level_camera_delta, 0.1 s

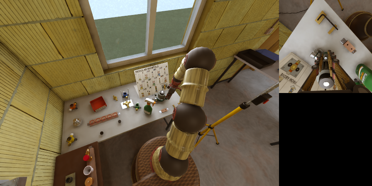R 289 855 615, -8 100 4, -41 1 -91, 18. Base. Camera 943, 0 79 61, 100 0 0

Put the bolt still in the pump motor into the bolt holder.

R499500500500500500482 B500500500
